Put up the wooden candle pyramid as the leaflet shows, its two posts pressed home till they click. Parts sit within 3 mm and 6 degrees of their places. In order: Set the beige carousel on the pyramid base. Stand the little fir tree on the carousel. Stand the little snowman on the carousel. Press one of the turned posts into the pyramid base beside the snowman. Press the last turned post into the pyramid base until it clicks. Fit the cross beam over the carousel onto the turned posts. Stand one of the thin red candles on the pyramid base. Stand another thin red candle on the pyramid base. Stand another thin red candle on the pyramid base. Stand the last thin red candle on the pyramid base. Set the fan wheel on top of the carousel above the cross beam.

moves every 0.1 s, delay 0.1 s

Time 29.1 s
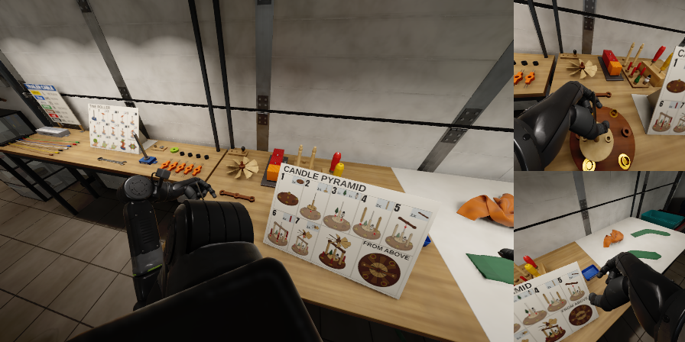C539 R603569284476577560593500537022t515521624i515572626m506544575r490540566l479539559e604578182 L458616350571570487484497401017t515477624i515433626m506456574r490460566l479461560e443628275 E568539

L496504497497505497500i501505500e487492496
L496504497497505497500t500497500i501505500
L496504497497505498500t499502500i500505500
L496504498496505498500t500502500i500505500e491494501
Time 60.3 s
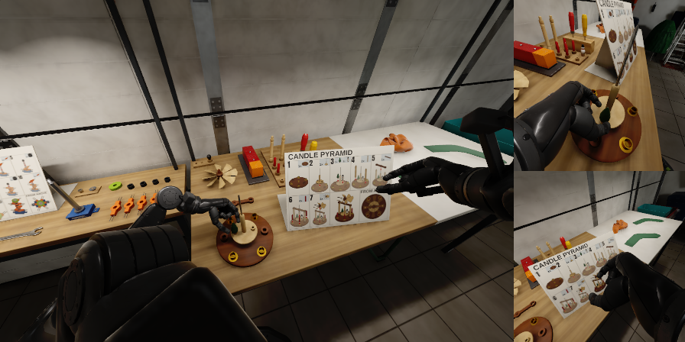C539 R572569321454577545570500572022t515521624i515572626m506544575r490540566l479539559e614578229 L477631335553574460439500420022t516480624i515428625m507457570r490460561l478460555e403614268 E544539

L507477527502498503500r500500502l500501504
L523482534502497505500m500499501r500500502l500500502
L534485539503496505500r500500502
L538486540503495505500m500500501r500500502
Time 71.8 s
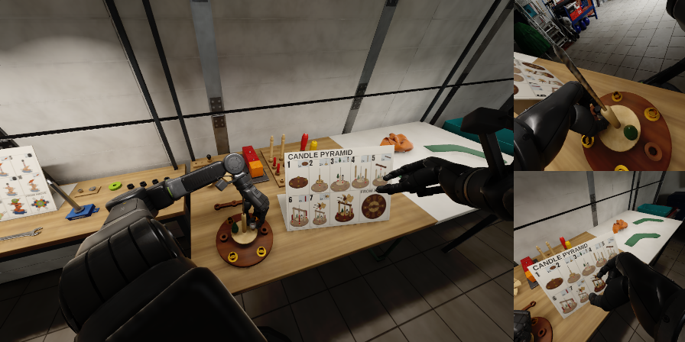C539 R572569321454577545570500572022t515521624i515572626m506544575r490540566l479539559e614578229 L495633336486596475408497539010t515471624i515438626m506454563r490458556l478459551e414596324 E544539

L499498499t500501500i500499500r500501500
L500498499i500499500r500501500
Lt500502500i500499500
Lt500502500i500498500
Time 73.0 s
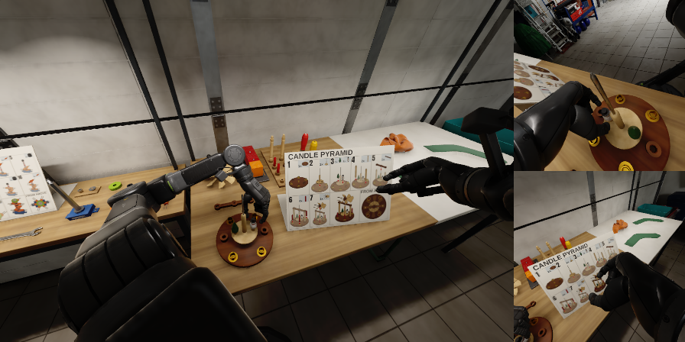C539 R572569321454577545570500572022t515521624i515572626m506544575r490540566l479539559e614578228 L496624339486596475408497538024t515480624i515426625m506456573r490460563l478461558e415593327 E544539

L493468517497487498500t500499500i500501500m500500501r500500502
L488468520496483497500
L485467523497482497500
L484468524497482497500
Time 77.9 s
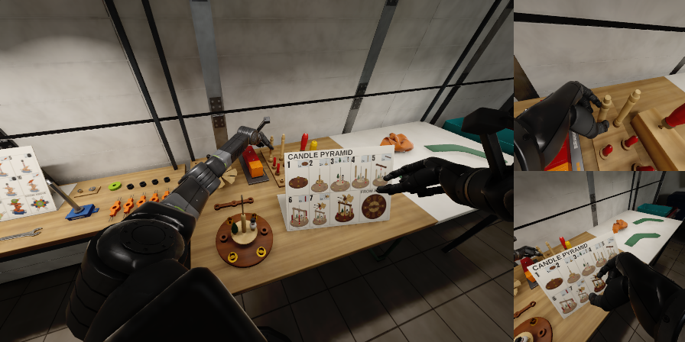C539 R572569321454577545570500572022t515521624i515572626m506544575r490540566l479539559e614578228 L516622448565574517526500403016t515475624i515430625m506456574r490460566l479461559e455591345 E544539

Lt500496500i500505500
L500499498t500496500i500505500
Lt500496500i500505500
Lt500496500i500505500
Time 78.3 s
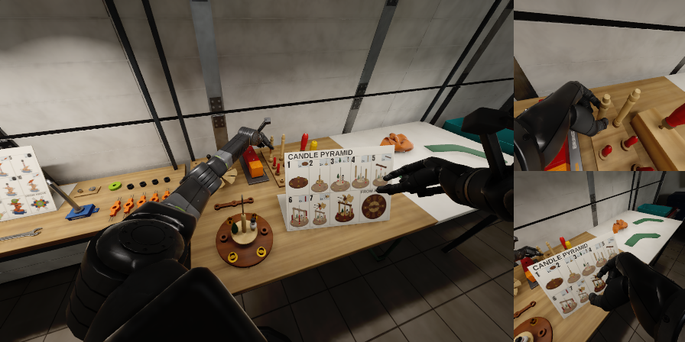C539 R572569321454577545570500572022t515521624i515572626m506544575r490540566l479539559e614578228 L516622448565574517526500403009t515470624i515436625m506456574r490460566l479461559e456591345 E544539

Lt500500499i500501500
L500497498t501488496i502512496m500500499r500499499l500500499
L500491499t502475490i504524489m500500497r500500497l501500497
L500484499t504466485i506532484
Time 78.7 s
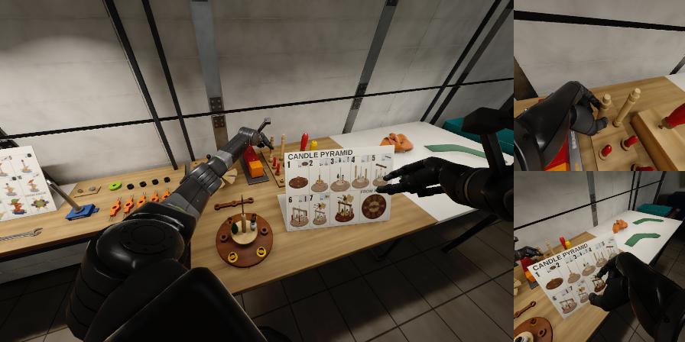C539 R572569321454577545570500572022t515521624i515572626m506544575r490540566l479539559e614578228 L517622448565574517526500403006t515468624i516438625m506456574r490460565l479461559e456591345 E544539

L500476499m500500497r500500497l501499497
L500473498m500500497r500500497l501500497
L500475498m500500497l500500498
L500481498t503475489i504524489m500500497r500500497l500500498
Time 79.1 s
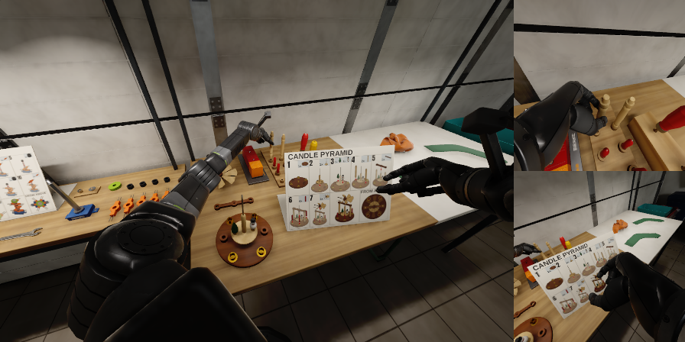C539 R572569321454577545570500572022t515521624i515572626m506544575r490540566l479539559e614578228 L517615448566574517526500403003t515466624i516440625m506456570r490460562l479461555e455588346 E544539

L499489499t503483494i503517494m500500497l500500498
Lt502486495i501514495m500500497r500499497l500499498
L500497498t503487496m500500497l500499498
Lm500500497
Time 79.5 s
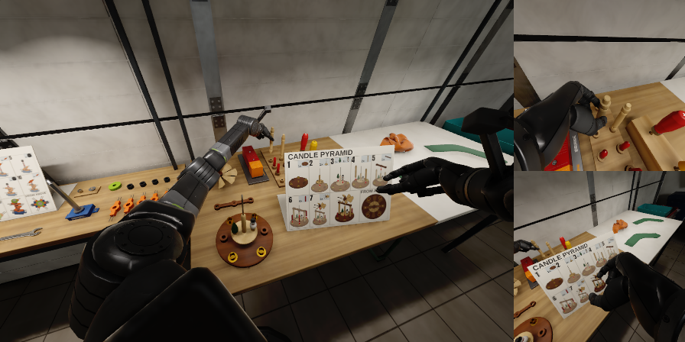C539 R572569321454577545570500572022t515521624i515572626m506544575r490540566l479539559e614578228 L516610448565574517526500403004t514466624i517439625m507456566r490460558l479460553e455587346 E544539

Lm500500497r500499499l500499499
hold
hold
L500493493500502500500t502485495i502514495m500499500r499499499l500499499
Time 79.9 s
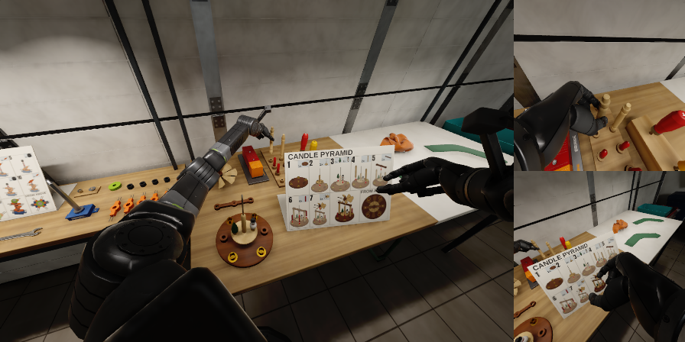C539 R572569321454577545570500572022t515521624i515572626m506544575r490540566l479539559e614578228 L516610448565574517526500403004t515467624i516439625m507456563r490459557l478459551e455587346 E544539

L499488486500504500500e484498499
L496481476500508500500e474498497
L495476467500511500500t503483495i503516495r500499500e468498495
L495472459500514500500t503480493i503519493
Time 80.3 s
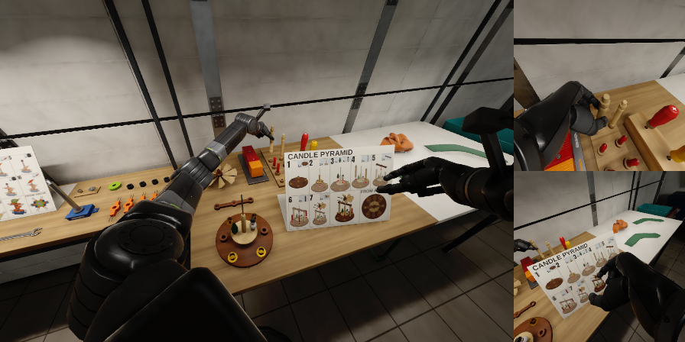C539 R571569321454577545570500572022t515521624i515572626m506544575r490540566l479539559e614578228 L516606443566574514520500402005t515467624i515439625m507455563r490458556l478458551e448586345 E544539

L495473453500516500500t503477491i504522491
L495476449500517500500t503474489i505526488
L495480448500517500500t504472487i506529486
L494485446499517500500t504469486i506532484
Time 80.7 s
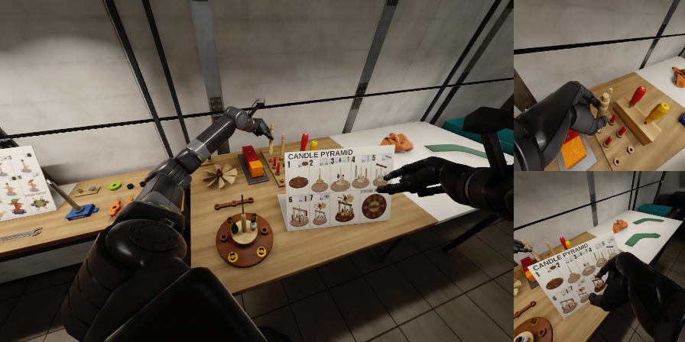C539 R572569321454577545570500572022t515521624i515572626m506544575r490540566l479539559e614578228 L514596425568574500500500400004t515466624i515439625m507455563r490457556l478458550e433584342 E544539

L494489445499517500500
L494493445500517499500
L494496446500516499500t504469485e462468482
L495497453500514500500e467451485
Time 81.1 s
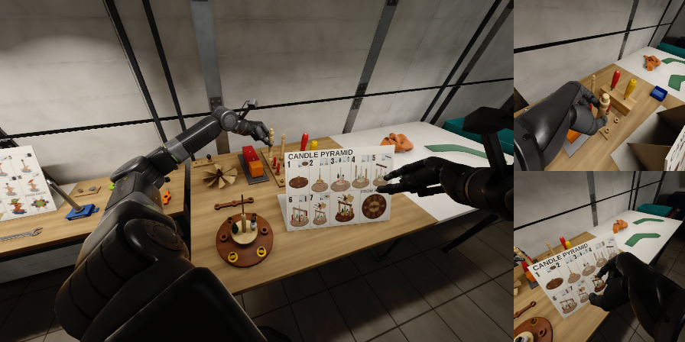C539 R572569321454577545570500572022t515521624i515572626m506544575r490540566l479539559e614578228 L512592402566574485477501403003t515466624i517440625m507455563r490457556l478458550e417578335 E544539

Re500499500 L498497459499513500500e476426488
Re500500500 L499498464499511500500e487419489
L498498460500511500500
L494498454500513500500
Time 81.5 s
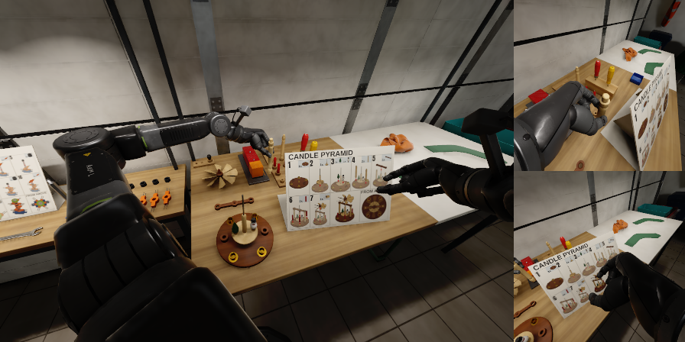C539 R572569321454577545570500572022t515521624i515572626m506544575r490540566l479539559e615578228 L511592384562574472460500409003t515465623i517439625m507455563r490457556l478458550e407551330 E544539

L493502448500515500500t505473488i505529486
L494508446500516499500t505470486i505531484
L495515448500516499500
L496522450499517500500
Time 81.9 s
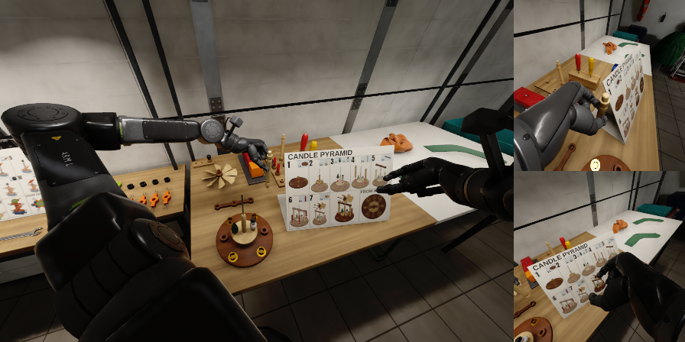C539 R572569321454577545570500572022t515521624i515572626m506544575r490540566l479539559e614578228 L508593364556574462443500418003t516465624i516439625m507455563r490457556l478458550e402539323 E544539

L497527454499516501500
L498530458500516500500t504473488i505529486
L499531467500514500500t503477491i504524489m500500499r500499499
L500531477500512500500t502485495i502517494
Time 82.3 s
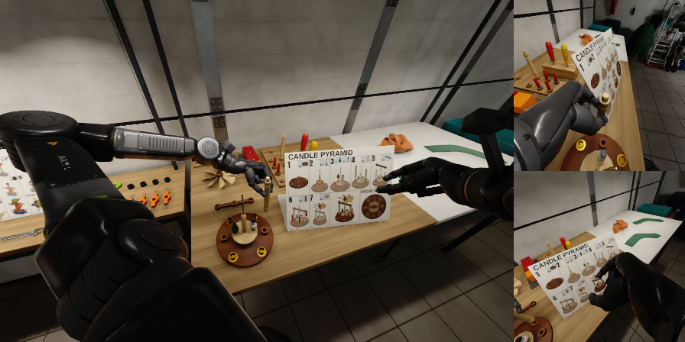C539 R572569321454577545570500572022t515521624i515572626m506544575r490540566l479539559e614578228 L506604344546574450426500433003t516465624i516439625m507455563r490457556l478458550e400542321 E544539

L500526488500509500500t502487496i502514495
L500519495500507500500
L501511498
L501504499
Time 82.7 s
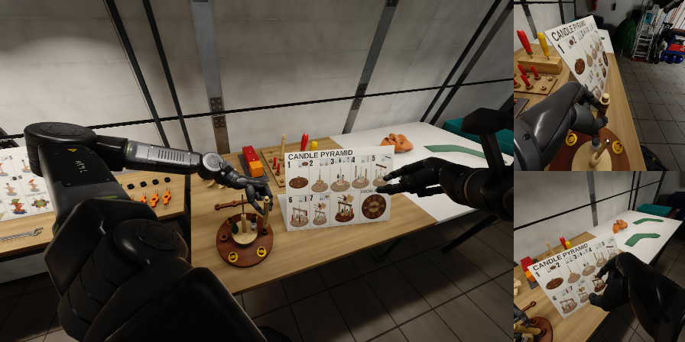C539 R572569321454577545570500572022t515521624i515572626m506544575r490540566l479539559e614578228 L505615338538573444417501444005t516467624i515439625m507455562r490456555l478458550e401549324 E544539

hold
hold
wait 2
L500499500
hold
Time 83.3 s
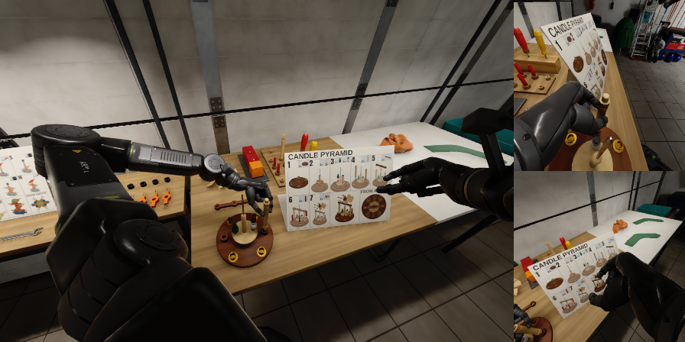C539 R572569321454577545570500572022t515521624i515572626m506544575r490540566l479539559e614578228 L505617338538573443416500445005t516467624i516439625m507455562r490456555l478458550e402550325 E544539

hold
hold
L500500500
L499502500
L499503500
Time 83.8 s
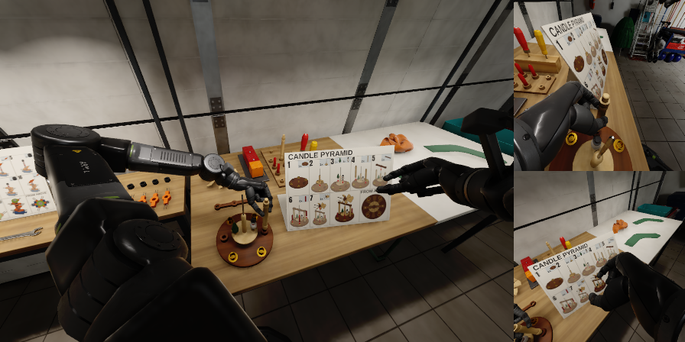C539 R572569321454577545570500572022t515521624i515572626m506544575r490540566l479539559e614578228 L505617338538573443417500445005t516467624i516439625m507455562r490456555l478458550e402550325 E544539

L500502500
L501503499
L501504499
L500505499
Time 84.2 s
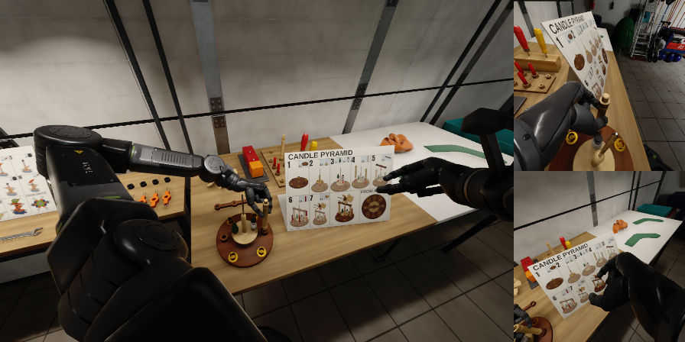C539 R572569321454577545570500572022t515521624i515572626m506544575r490540566l479539559e614578228 L505619338538573443417500445005t516467624i516439625m507455562r490456555l478458550e402551325 E544539

L500505499
L501505499
L501505499
L501505499
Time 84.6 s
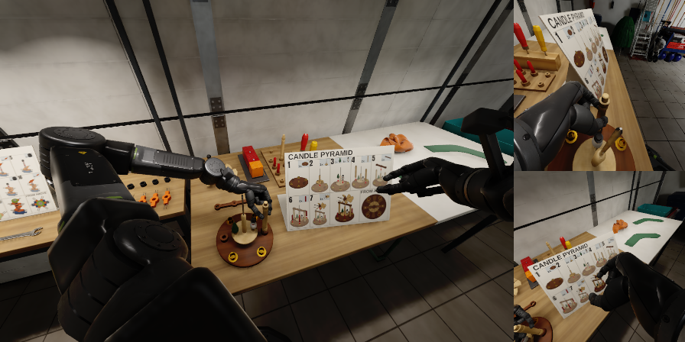C539 R572569321454577545570500572022t515521624i515572626m506544575r490540566l479539559e614578228 L505621338538573443416500445005t516467624i516439625m507455562r490456555l478458550e402552326 E544539

L500505499
L500506499t500482493i503517493m500500501
L500508499t500478492i504520492
L500508499t499476490i504522490
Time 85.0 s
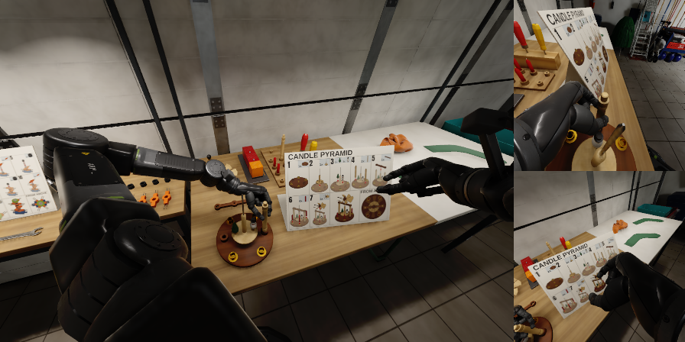C539 R572569321454577545570500572022t515521624i515572626m506544575r490540566l479539559e614578229 L505623339538573443417501445003t518466624i516440624m507455562r490456555l478458550e403553327 E544539

L499509499t499473488i504526488
L500508499t499471487i503529486
L500507500t499470486i503530485
Lt501469485
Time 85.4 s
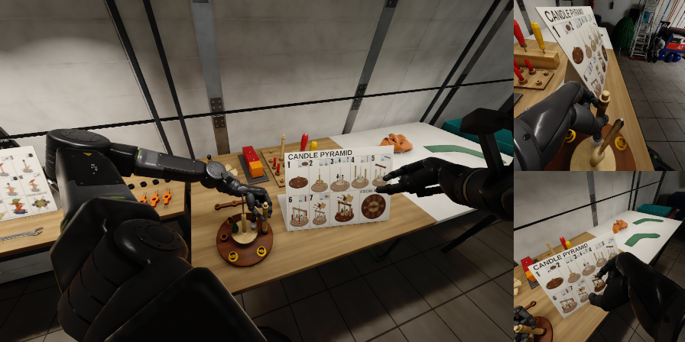C539 R572569321454577545570500572022t515521624i515572626m506544575r490540566l479539559e614578229 L505624338538573443416501445002t519465624i516441624m507455563r490456555l478458550e403553328 E544539

hold
hold
L498501502t499476490i504522490
L498497502t499492498i501508498
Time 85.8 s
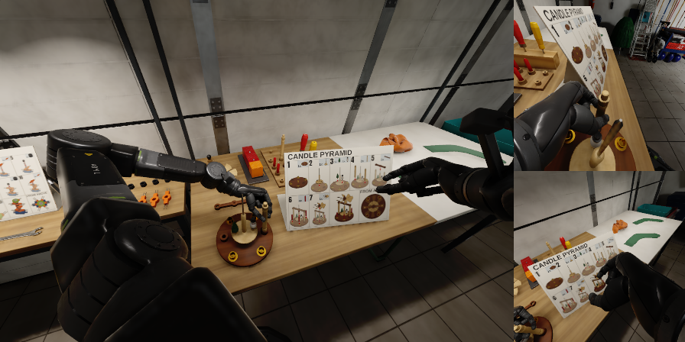C539 R572569321454577545570500572022t515521624i515572626m506544575r490540566l479539559e614578229 L505624338538573443416501445001t520465623i516442624m507455563r490456555l478458550e403554328 E544539

L498497503t500501500i500499500
L498498502500500501500t500501500
L499498501t500501500i500499500
L499496502t500502500i500499500
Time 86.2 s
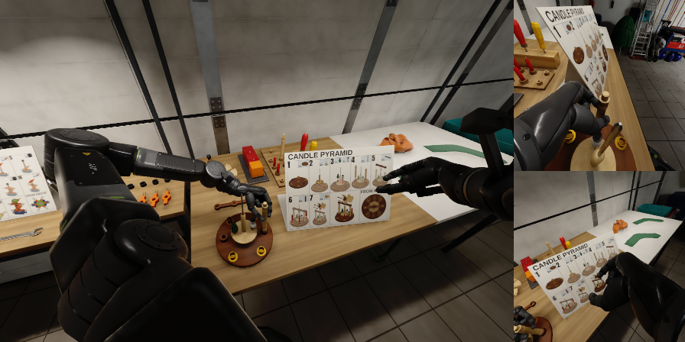C539 R572569321454577545570500572022t515521624i515572626m506544575r490540566l479539559e614578228 L505623338538573443416500445006t520468624i516439625m507455563r490456555l478458550e403553327 E544539

L497491505t499506500i500495500m500500502r500501501l500501501
L494486510t498504500i500496500r500501502
L492480516500499500500t497509500i500491500m500503504r500502506l501502505
L493475523500497500500t497507500i499493500m500502507r500501504l501502505
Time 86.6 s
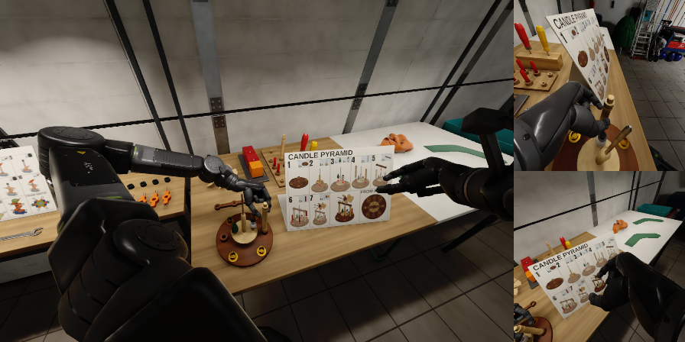C539 R572569321454577545570500572022t515521624i515572626m506544575r490540566l479539559e614578228 L503620342537574443417500445013t518473624i516435625m507455565r490458557l478459551e402551326 E544539

L498472532500491500500m499501507
L504473540500486500500t498502500m499499506r500502504l500500504
L508473545500483500500t499500500
L509474546500481500500
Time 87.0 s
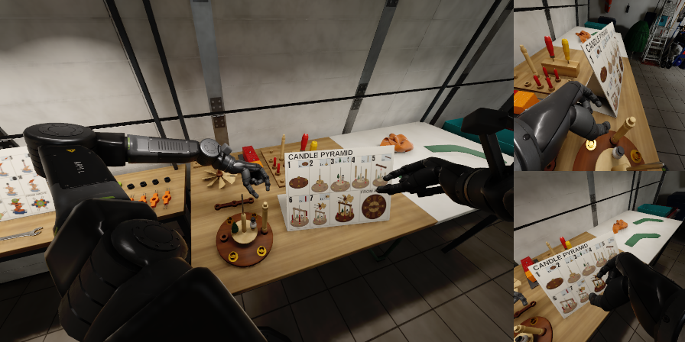C539 R572569321454577545570500572022t515521624i515572626m506544575r490540566l479539559e614578228 L503609357545573449425500433022t516479624i515428625m506457573r490460563l478461557e401549324 E544539

L509473547500480500500m500500501r500500502l501500501
L510473547501481500500l501500501
L510476548501481500500
L510480550500480500500r500499501
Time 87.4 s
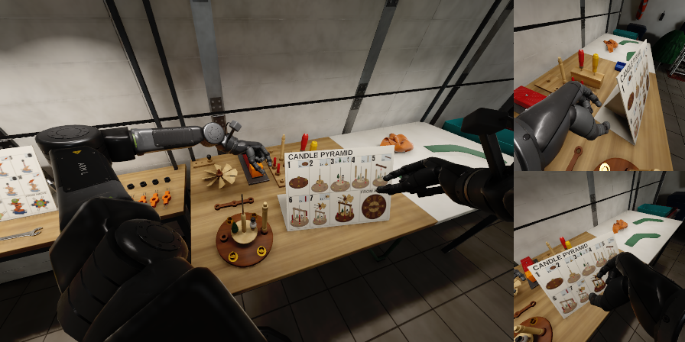C539 R572569321454577545570500572022t515521624i515572626m506544575r490540566l479539559e614578228 L507598377557574464446500416021t515479624i515428625m506457574r490460565l479461559e404551327 E544539

L510487551500479500500
L511492552501479500500
L511497552501479500500
L511502552501479500500
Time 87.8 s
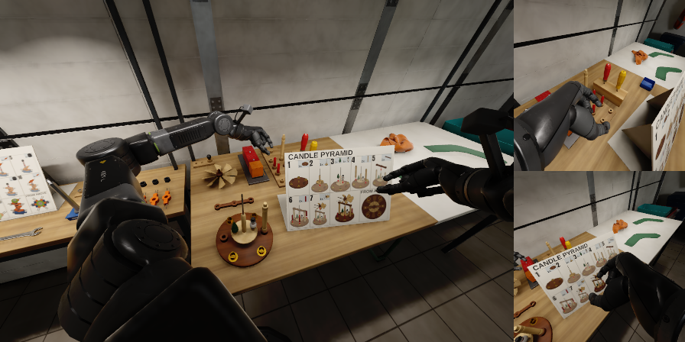C539 R572569321454577545570500572022t515521624i515572626m506544575r490540566l479539559e614578228 L511594400565574481472500404021t515479624i515428625m506457574r490460566l479461559e411563334 E544539

L511509551500479500500
L511514550500480501500
L511518549501480501500
L511519549501481501500
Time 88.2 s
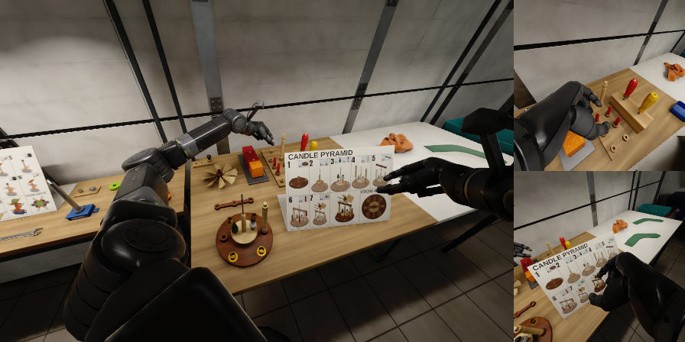C539 R572569321454577545570500572022t515521624i515572626m506544575r490540566l479539559e614578228 L515598422568574500501500400021t515479624i515428625m506457574r490460566l479461559e425575341 E544539

L512521548501481500500
L512521546501481500500
L515523538501482501500
L518523528501484501500
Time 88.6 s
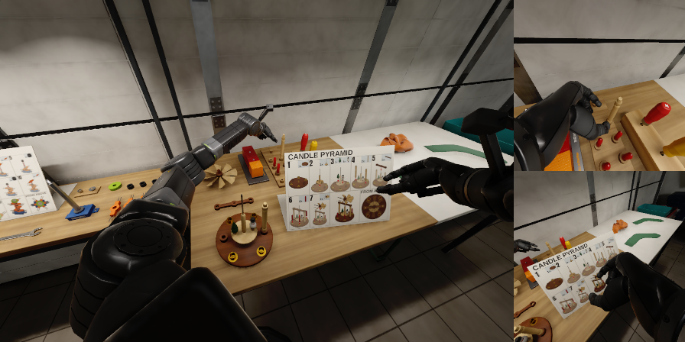C539 R572569321454577545570500572022t515521624i515572626m506544575r490540566l479539559e614578228 L519607443565573518527500404021t515479624i515428625m506457574r490460566l479461559e445582346 E544539

L517519515501488501500
L513513507501492501500
L507505501501496501500
L503501499501498500500
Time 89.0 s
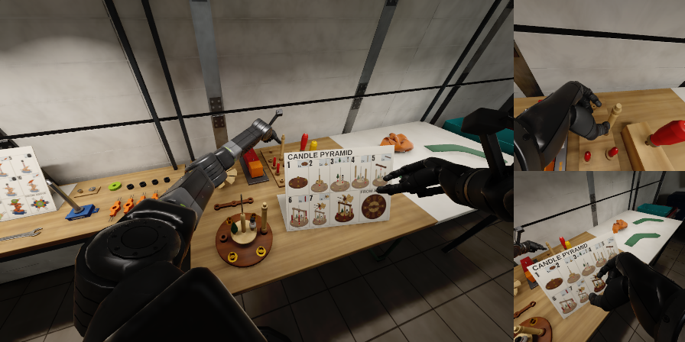C539 R571569321454577545570500572022t515521624i515572626m506544575r490540566l479539559e614578228 L525615450561574528541500409021t515479624i515428625m506457574r490460566l479461559e461584348 E544539

hold
hold
hold
hold
hold
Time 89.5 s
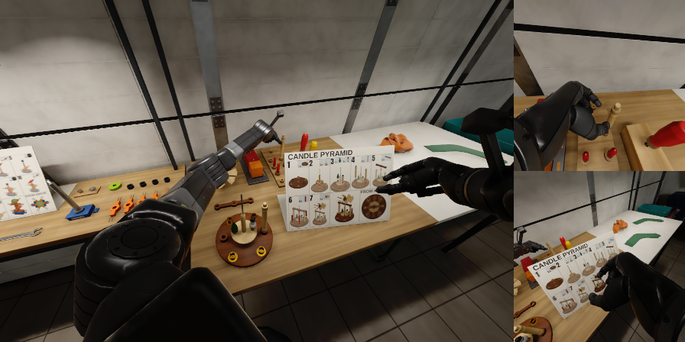C539 R571569321454577545570500572022t515521624i515572626m506544575r490540566l479539559e614578228 L525615451561574529543501409021t515479624i515428625m506457574r490460566l479461559e462584348 E544539

L500498497
hold
L499498498
hold
hold
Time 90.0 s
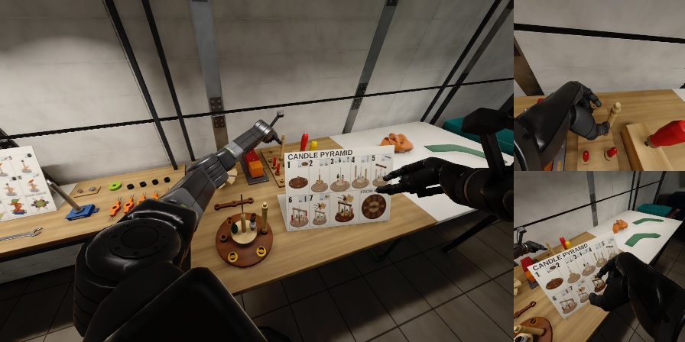C539 R572569321454577545570500572022t515521624i515572626m506544575r490540566l479539559e614578228 L525615450561574529542501409021t515479624i515428625m506457574r490460566l479461559e462584348 E544539

hold
L505502499
L510507500
L513512502
L512512503t500498500
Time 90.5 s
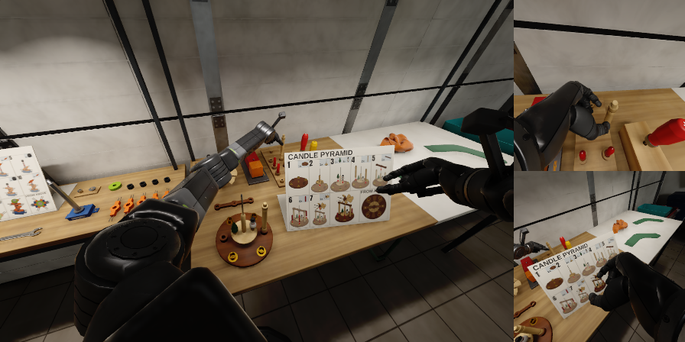C539 R572569321454577545570500572022t515521624i515572626m506544575r490540566l479539559e614578228 L528617451561574529542501409021t515479624i515428625m506457574r490460566l479461559e465584348 E544539

L511510503t500496500i500503500
L508508502t500496500
L505504500t500496500
Lt500496500i500503500
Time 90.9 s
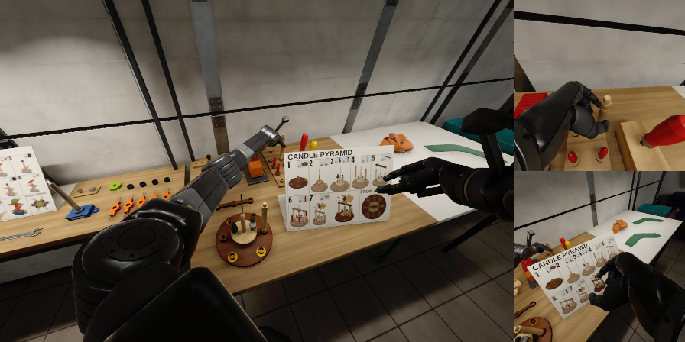C539 R571569321454577545570500572022t515521624i515572626m506544575r490540566l479539559e614578228 L531622453561574529542501409016t516475624i515430625m506457574r490460566l479461559e473584347 E544539

hold
Lt499497500i499503500
Lt499497500i499503500
Lt500497500i500503500
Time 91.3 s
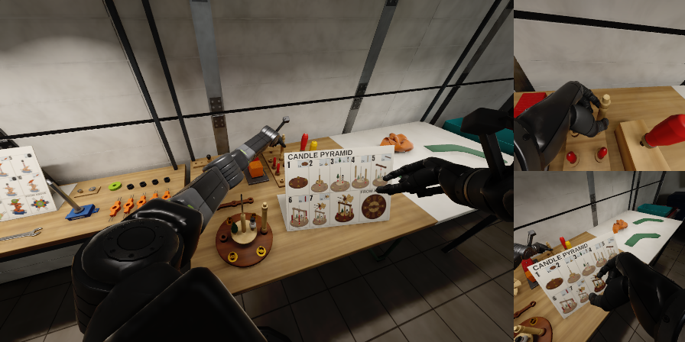C539 R571569321454577545570500572022t515521624i515572626m506544575r490540566l479539559e614578228 L532622453561574529542501409011t515471624i515432625m506457574r490460566l479461559e474583347 E544539

Lt500497500i500504500
L500497498t500497500i500504500
L500491498t500497500i500504500
L499484498t500496500i501504500
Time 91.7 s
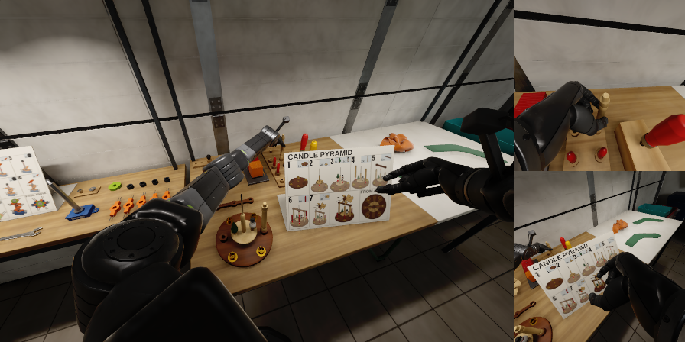C539 R571569321454577545570500572022t515521624i515572626m506544575r490540566l479539559e614578228 L532622453561574529542501409006t515468624i515436625m506457574r490460566l479461559e474583347 E544539

L500476498t501495499i501505499
L500471498t502482494i503518494m500500498r500500498l500500498
L500462498t503471487i505529487m500500497r500500497
L499456497t504468484i506532484m500500497r500500497l501500497
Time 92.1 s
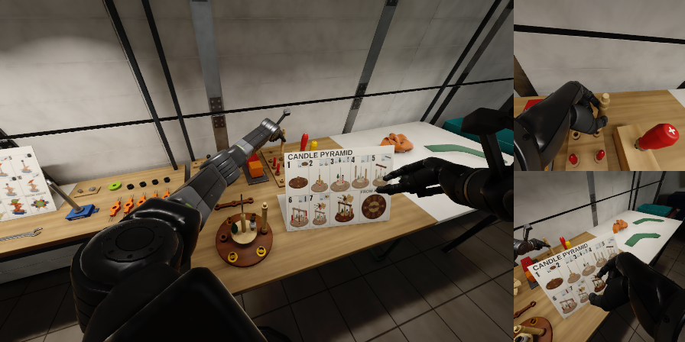C539 R571569321454577545570500572022t515521624i515572626m506544575r490540566l479539559e614578228 L532612453561574529543501410003t515465624i516438625m506457573r490460565l479460558e472581348 E544539

L496455489t504468484i506533483m500500497r500500497e482488505
L492459478m500500497r500500497l501500498e469493504
L485474465t504469485m500500497r500500497l500500498
L481489454m500500497r500500497l500500498
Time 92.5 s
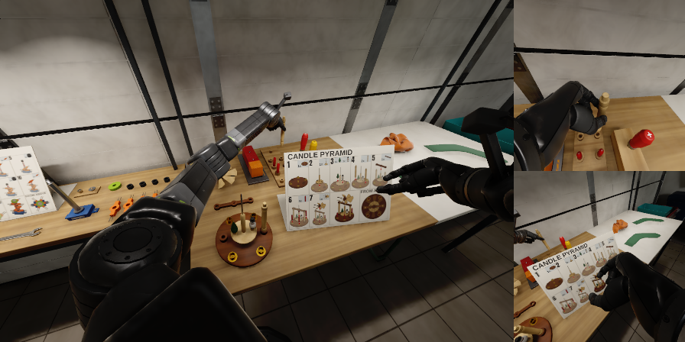C539 R571569321454577545570500572022t515521624i515572626m506544575r490540566l479539559e614578228 L529595447561574530543501410002t515464624i516438625m506457569r490460561l479460556e463577350 E544539

L478498449
L479499448m500500497r500499497l500499498
L479499448
L480500448
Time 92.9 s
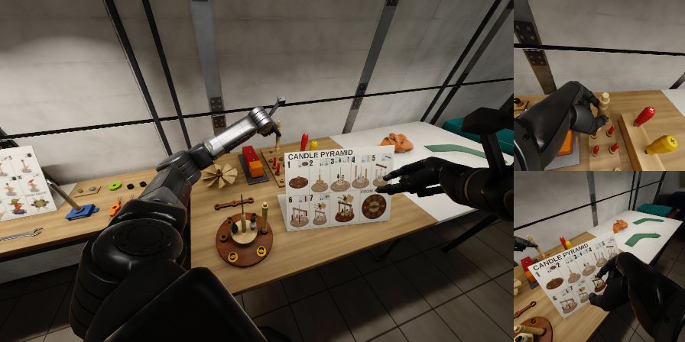C539 R572569321454577545570500572022t515521624i515572626m506544575r490540566l479539559e614578228 L521594427561573530543501410002t515464624i516438625m506456566r491459558l479460553e442581346 E544539

L479500448m500499498r499499499l500499498e456485486
L480500450
L481499454
L484500461t505469485m500499499r500499499
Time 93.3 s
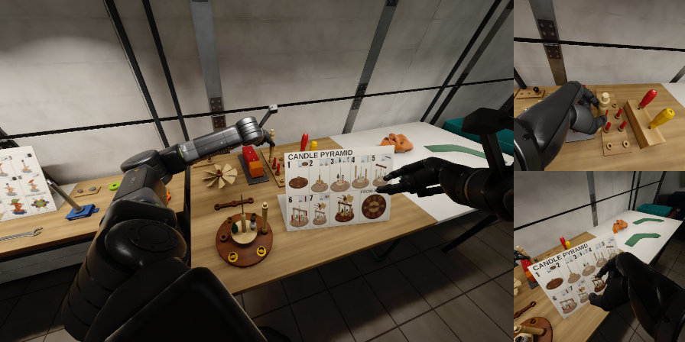C539 R572569321454577545570500572022t515521624i515572626m506544575r490540566l479539559e614578228 L513595407561574530543501410002t515464624i516438625m506456563r490458557l478459551e424576340 E544539

L489499472
L493500481
L497500490
L499499496
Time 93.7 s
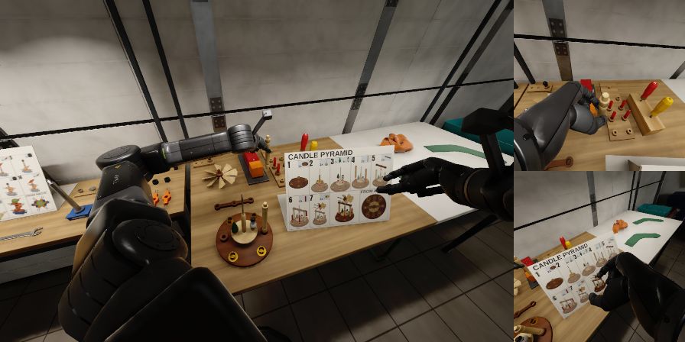C539 R572569321454577545570500572022t515521624i515572626m506544575r490540566l479539559e614578228 L508595396561574530543501410003t515464624i516438625m506455563r490458556l478459551e415570336 E544539

hold
hold
B497499501
B487495505
B473489511
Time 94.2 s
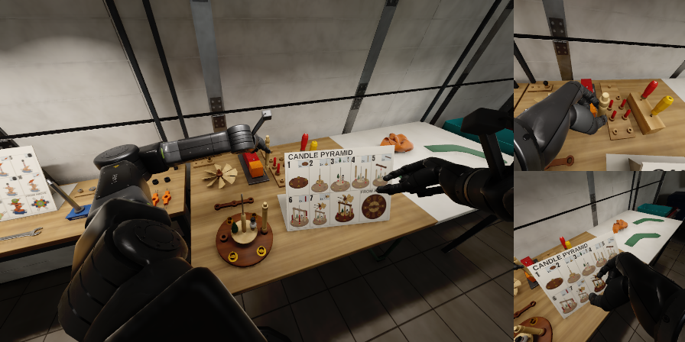C539 R572569321454577545570500572022t515521624i515572626m506544575r490540566l479539559e614578228 L508595396561574529543501409003t515464624i516438625m506455563r490458556l478459551e414569336 E544539

B461483516
B452479519
B447477521
B448478521
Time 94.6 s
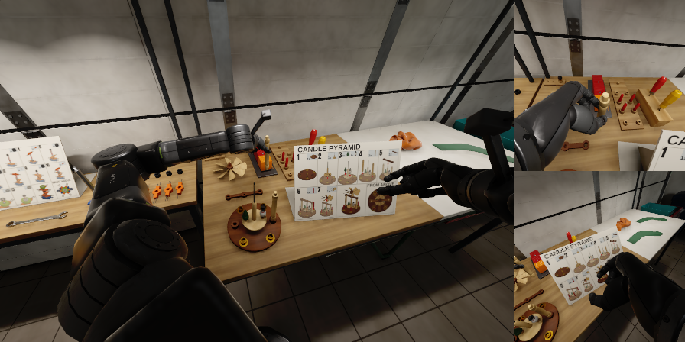C540 R571569319454577545570500572022t515521624i515572626m506544575r490540566l479539559e614578226 L508594395561574529542501409003t515464624i516438625m506455563r490458556l478459551e414568334 E544539

B454480519
B463484515
B475489510
B489496505
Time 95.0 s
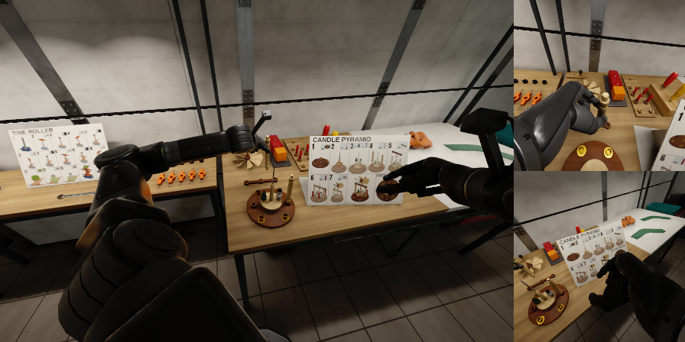C539 R572569321454577545570500572022t515521624i515572626m506544575r490540566l479539559e615578230 L508594397561573529542501409003t515464624i516438625m506455563r490458556l478459551e416569338 E544539

hold
hold
hold
hold
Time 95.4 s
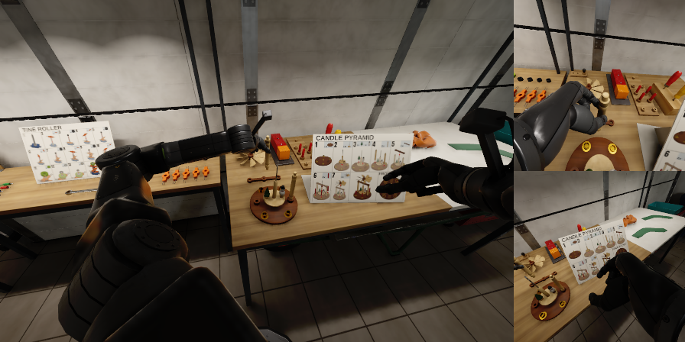C539 R572569321454577545570500572022t515521624i515572626m506544575r490540566l479539559e614578228 L508595397561574529543500409003t515464624i516438625m506455563r490458556l478459551e415569336 E544539

hold
hold
hold
hold
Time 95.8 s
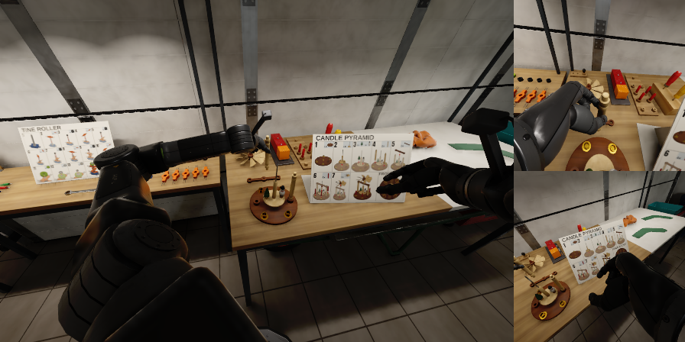C539 R572569321454577545570500572022t515521624i515572626m506544575r490540566l479539559e614578228 L508594396561574529542501409003t515464624i516438625m506455563r490458556l478459551e415569336 E544539

hold
hold
hold
Le501509499
